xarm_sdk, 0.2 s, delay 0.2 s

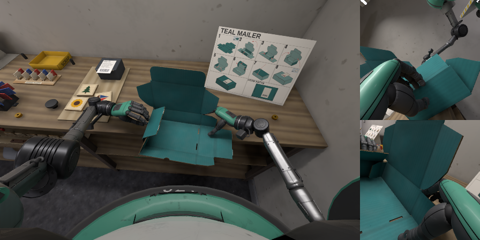R 433 -128 896, 12 59 -80, 80 41 43, 89, tips 26 -6 124, 20 97 127, 4 98 125, -13 98 122, -28 97 106. L 421 150 923, -19 -78 -60, 15 58 -80, 24, tips 15 -28 124, 22 -66 126, 4 -69 126, -13 -66 122, -27 -67 110. Base. Head -1 55. Camera 75 -2 1438, 57 -1 -82, -2 -100 0
right.set_servo_cartesian([433.5, -128.4, 895.7, 151.9, -25.3, 130.1])
right.set_gripper_position(788)
right.move_thumb(25.5, -6.5, 124.4)
right.move_index(20.1, 97.0, 126.8)
right.move_middle(4.0, 98.0, 125.4)
right.move_ring(-12.5, 98.2, 121.8)
right.move_little(-27.6, 97.2, 106.0)
left.set_servo_cartesian([420.9, 150.2, 922.7, -127.0, 0.5, 165.8])
left.set_gripper_position(214)
left.move_thumb(14.7, -28.3, 124.4)
left.move_index(21.6, -65.6, 125.7)
left.move_middle(4.0, -69.3, 126.1)
left.move_ring(-12.6, -65.8, 121.7)
left.move_little(-27.1, -67.3, 109.5)
base.move(0.0, 0.0, 0.0)
head.move(-1.1, 54.7)

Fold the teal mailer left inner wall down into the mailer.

right.set_servo_cartesian([423.1, -118.4, 885.4, 145.4, -15.3, 134.7])
right.set_gripper_position(331)
right.move_thumb(17.9, 33.5, 124.9)
right.move_index(20.1, 83.1, 129.3)
right.move_middle(3.7, 87.9, 125.4)
right.move_ring(-12.6, 96.2, 121.8)
right.move_little(-27.6, 96.4, 105.9)
left.set_servo_cartesian([422.8, 149.2, 917.3, -127.5, -0.1, 165.9])
left.set_gripper_position(76)
left.move_thumb(14.8, -28.2, 124.5)
left.move_index(20.5, -65.2, 125.7)
left.move_middle(3.8, -55.4, 121.9)
left.move_ring(-12.6, -65.4, 121.7)
left.move_little(-27.1, -67.5, 109.5)
base.move(-0.1, 0.2, 0.0)
